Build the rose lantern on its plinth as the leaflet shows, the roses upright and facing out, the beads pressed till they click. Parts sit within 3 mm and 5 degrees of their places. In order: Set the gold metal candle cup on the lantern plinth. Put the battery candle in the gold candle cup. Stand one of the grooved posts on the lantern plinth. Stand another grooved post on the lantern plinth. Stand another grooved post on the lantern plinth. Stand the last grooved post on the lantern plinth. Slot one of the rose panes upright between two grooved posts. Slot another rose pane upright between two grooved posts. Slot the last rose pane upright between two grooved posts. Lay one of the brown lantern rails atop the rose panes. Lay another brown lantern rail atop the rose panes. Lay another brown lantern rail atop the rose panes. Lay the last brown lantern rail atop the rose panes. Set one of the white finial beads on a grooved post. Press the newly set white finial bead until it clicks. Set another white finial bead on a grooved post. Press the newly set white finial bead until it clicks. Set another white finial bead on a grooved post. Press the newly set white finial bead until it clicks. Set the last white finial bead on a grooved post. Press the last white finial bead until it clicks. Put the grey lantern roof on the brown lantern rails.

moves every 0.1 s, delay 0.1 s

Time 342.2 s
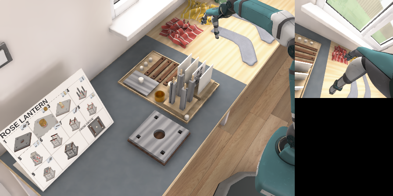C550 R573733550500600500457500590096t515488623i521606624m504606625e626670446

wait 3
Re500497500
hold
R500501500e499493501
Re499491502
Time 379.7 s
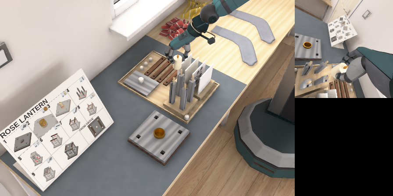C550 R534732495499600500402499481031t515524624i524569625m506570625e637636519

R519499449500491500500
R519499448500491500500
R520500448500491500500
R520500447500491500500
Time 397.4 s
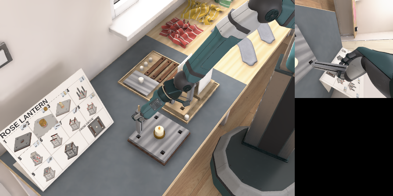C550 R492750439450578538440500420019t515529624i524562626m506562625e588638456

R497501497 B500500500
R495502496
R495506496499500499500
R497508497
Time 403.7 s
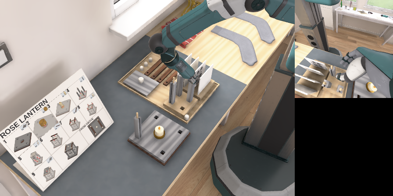C550 R543739484518586548574520435032t515523624i524570626m506570625e585642475

R516508515492495485500
R513514512493496488500
R508516507496498493500
R504515502
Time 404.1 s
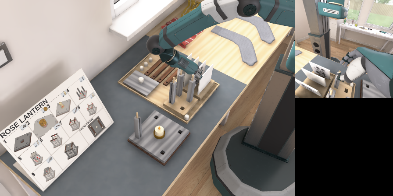C550 R549744489530586540579501439032t515523624i524570626m506570625e582651479

R501509500500500499500
R500504499
hold
hold
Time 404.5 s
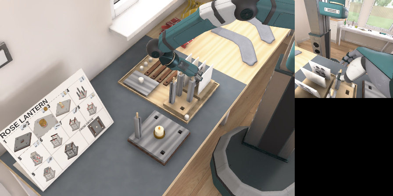C550 R549747489531586540579500439032t515523624i524570626m506570625e582654479

R500503500
R500509500
R500517500
R500523500
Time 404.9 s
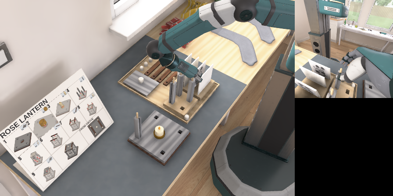C550 R549750489531586540579500439032t515523624i524570626m506570625e581656479

R500523500
R501521500t500506500i500493500m500495500
R501517500
R500512500t500506500i500493499m500495500
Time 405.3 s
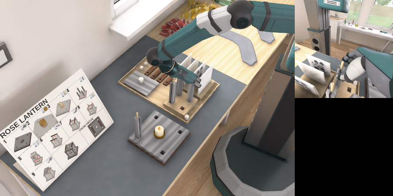C550 R549759489531586540579500439024t515527624i524566626m506567625e580664479

Rt500505500i500493499m500495500
Rt500502500i500498500m500495500
R500500500t500499500m500495500
Rt501504499i499498499m500499499
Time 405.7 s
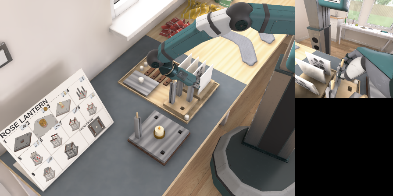C550 R549760489531586540579500439020t515528625i524563626m507563626e580665479

Rt501510497i499495498m500498498
Rt501515496i499494498m500497498
Rm499495498
Rt501512497
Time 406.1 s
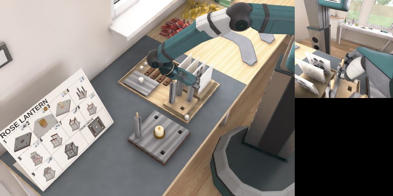C550 R549761489531586540579500439017t515530624i524562625m507563625e580665479

Ri499493498
Rm500495498
R500499500
R500493500
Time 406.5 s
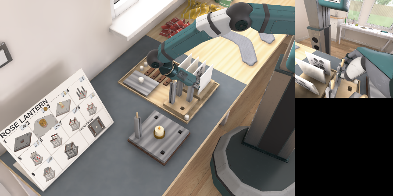C550 R549761489531586540579500439017t515530624i524562625m506563625e580665479

R500485500
R500471500
R501458500
R500448500
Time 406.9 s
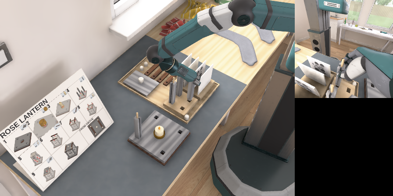C550 R549749489531586540579500439017t515530624i524562625m506563625e581655479

R500444500501501501500
R499443500503502502500
R498445499505504502500
R496452497508508504500
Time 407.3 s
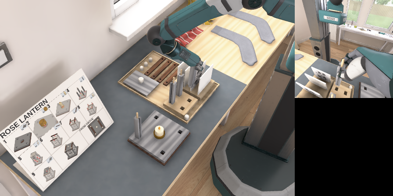C550 R548726489529586543577505437017t515530624i524562625m506563625e587639478

R494461496511511507500
R493474495512512508500
R493485496512513508500
R493494496511514508500
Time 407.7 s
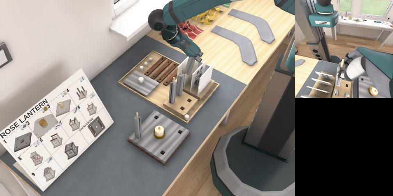C550 R546714488528581552564524427017t515530624i524562625m506563625e591630477

R493498497511514508500
R493499497510514509500
R493500497509514509500
R493500497509515509500
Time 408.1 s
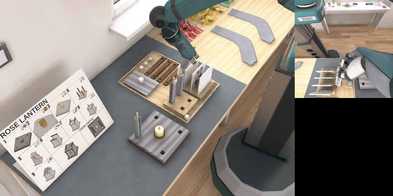C550 R543713486529576558544543421017t515530624i524562625m506563625e593627476

R493500497508515509500
R493500497508515509500
R493500497507515509500
R493500498507516509500
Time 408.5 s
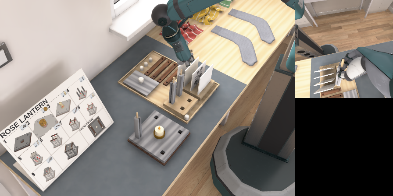C550 R540713485533573559520556420017t515530624i524562625m506563625e595624475

R493500498506516509500
R493500498506516509500
R493499498505516509500
R493499498505517509500
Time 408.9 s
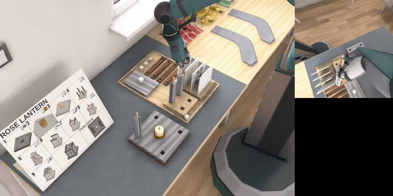C550 R537713484538573557493564423017t515530624i524562625m506563625e597621475

R493500498504517509500
R493500498503517509500
R493499498503517509500
R494499498502517509500
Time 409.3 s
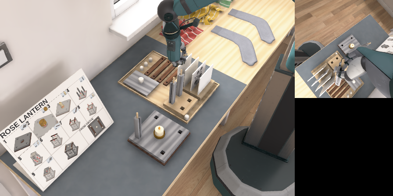C550 R534713482542575551466565432017t515530624i524562625m506563625e599618475

R494499498502517509500
R493499498501517509500
R493500498501517509500
R494499498500517509500
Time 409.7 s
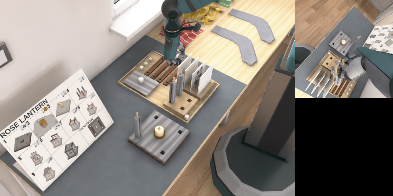C550 R531713481544580542443560445017t515530624i524562625m506563625e602615476

R494499499500517509500
R494499499499517509500
R494499499499516508500
R497499499499510505500
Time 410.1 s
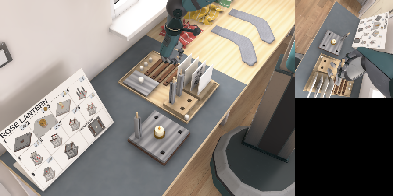C550 R529713480543585530424552461017t515530624i524562625m506563625e605612476

hold
hold
hold
R497500499499507504500
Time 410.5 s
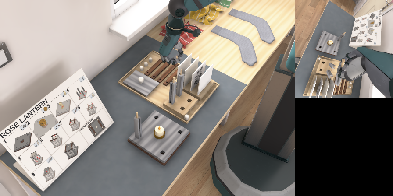C550 R529713480542586529422550463017t515530624i524562625m506563625e606611476

R495500499498514508500
R495499499497517509500
R495499498497517509500
R494499498496517509500
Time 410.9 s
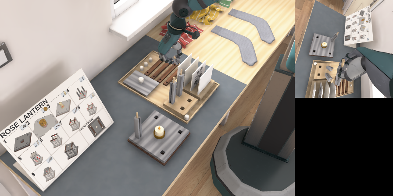C550 R526713479537592516410539480017t515530624i524562625m506563625e608609476

R494499499496516509500
R495499499495516509500
R496499499495516509500
R495500498494516510500
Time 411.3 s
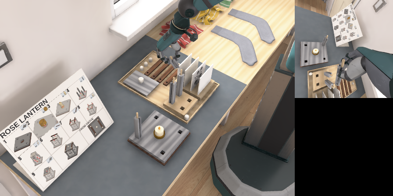C550 R524713478527596502404527500017t515530624i524562625m506563625e611607476

R495499498494516510500
R495500499493516509500
R495500499493516509500
R495500499492515510500
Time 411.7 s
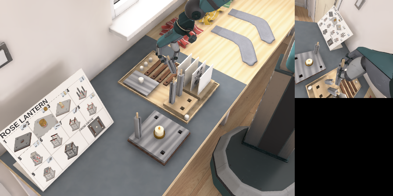C550 R521713476512598488403515521017t515530624i524562625m506563625e614605476

R496500498492515510500
R496500498491514510500
R496502499491514509500
R496506499490514509500
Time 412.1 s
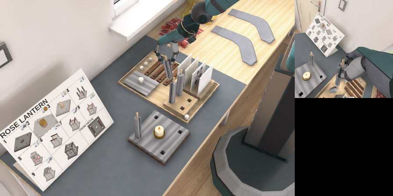C550 R518713475495597474408505540017t515530624i524562625m506563625e615604476

R496511499490513510500
R496519498490512509500
R496528498491511508500
R497534499492508507500
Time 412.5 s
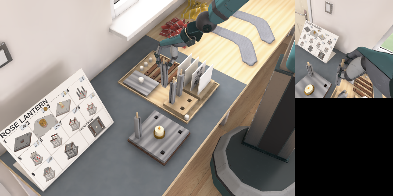C550 R516721474477590463417501555017t515530624i524562625m506563625e610607477

R498537500494506505500
R499538500496504504500
R499538500
R499537500499501501500
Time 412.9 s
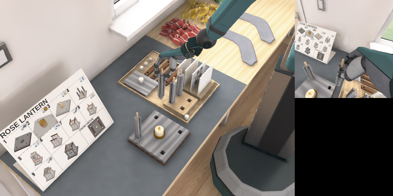C550 R515736474470586460420500560017t515530624i524562625m506563625e600617477

R500535500
R501529501
R501520501
R500510501
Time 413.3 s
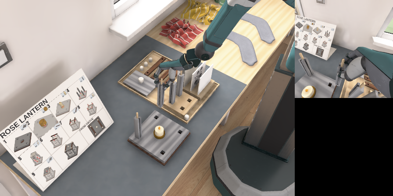C550 R515748474469586459421500561017t515530624i524562625m506563625e594626478

hold
hold
hold
B504500500
B516500500
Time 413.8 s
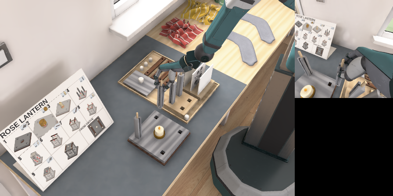C550 R515749474469586459421500561017t515530624i524562625m506563625e593626477

B531500500
B538500499
B533500499
B518500500
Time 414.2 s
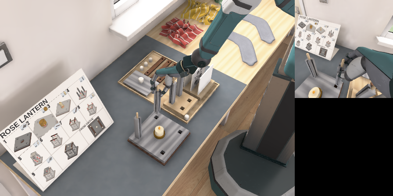C550 R508750462469586460421500561017t515530624i524562625m506563625e587626466

hold
hold
hold
hold
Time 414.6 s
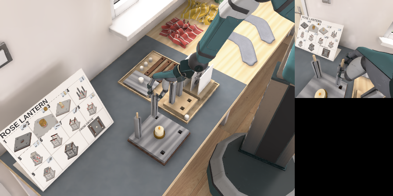C550 R508749461469586459421500561017t515530624i524562625m506563625e586626465

R500500499
hold
hold
hold
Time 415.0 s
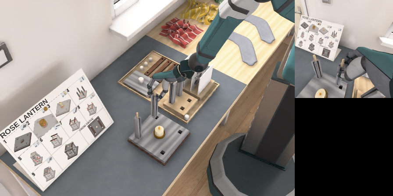C550 R508749461469586459421500561017t515530624i524562625m506563625e586626464

R503500505500501500500t502511497i499495498
R506501509499503499500t502509498i499496499m500497499
R506505510499503499500t502507498
R504508508i499496499m500498499
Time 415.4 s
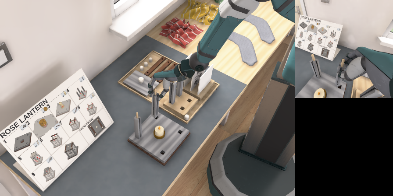C550 R509750463469586459422502563018t515530624i524562625m506563625e586626466

R502509505500501500500t501506499i499496499
R501506502t500505499i499497499
R501503501
Rt500505499m500499500
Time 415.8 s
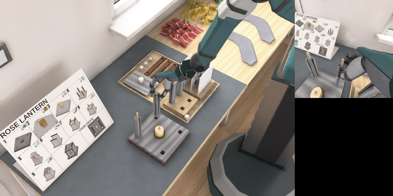C550 R510753464469586460423502564018t515530624i524562625m507563625e585628467

R500500500
hold
Rt501504499
hold
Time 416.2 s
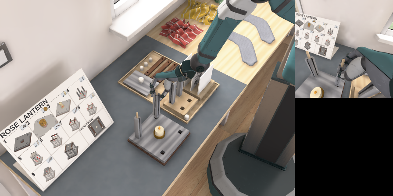C550 R510753464469586460423502564019t515529624i523562625m507563625e585628467

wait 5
R500501500
R500503501501499499500t500504499i500498500
R500505501
R500506500
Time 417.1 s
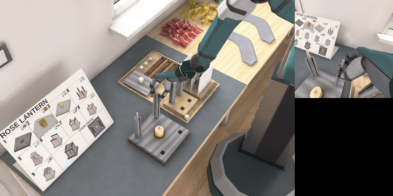C550 R510754465470587460422502563019t515529624i524563626m507563625e585629467

R500508500
R500510500
R500511500
R500509500
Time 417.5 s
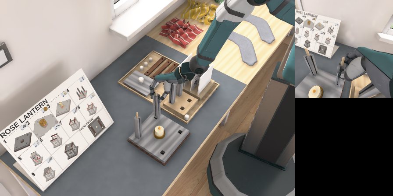C550 R510757465470587460422502563019t515530624i524563626m507563625e583632467

hold
R501502500
hold
hold
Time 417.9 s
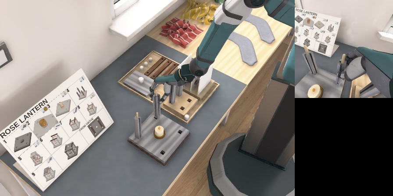C550 R510759465470587460422502563019t515530624i524563626m507563625e583633467

R499499500
R499498500
R500497500
R500496500
R500497500
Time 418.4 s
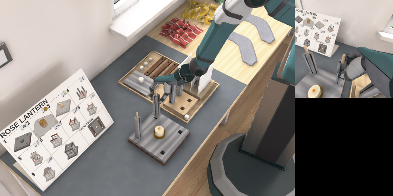C550 R510758465470587460422502563019t515529624i524563626m507564625e583632467

R500498500
hold
R500499500
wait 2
R500500500500500501500
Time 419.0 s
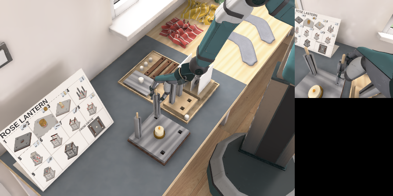C550 R510757465470587460422502563019t515529624i524563626m507564625e583631467

R501500500500500502500
R501501500500501502500
R501502500499501502500
R501504500
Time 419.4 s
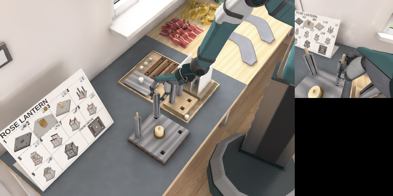C550 R510758465467586460423500564019t515529624i524563626m507564625e583632467

R501506500500500501500
R500506500
R500504500
R500502500
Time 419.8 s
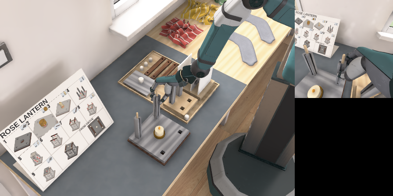C550 R510760465466585460423499564019t515529624i524563626m507564625e582634467

hold
hold
hold
R500502500
R500503500
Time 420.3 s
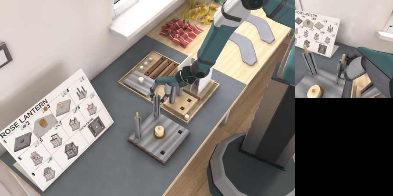C550 R510760465466585460423499564019t515529624i524563626m507564625e582635467

R500505500
R500505500
R500505500
R500504500
